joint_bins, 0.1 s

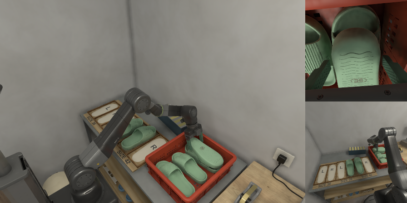R joints 2 60 57 -22 64 -82, 719 -159 106, 1 -34 -94, 100 0 1, 94. Torso joints 486. Base. Camera -20 -688 1034, 51 65 -56, 78 -63 -3

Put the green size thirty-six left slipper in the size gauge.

128 128 128 128 128 128 209 128 128 128 128
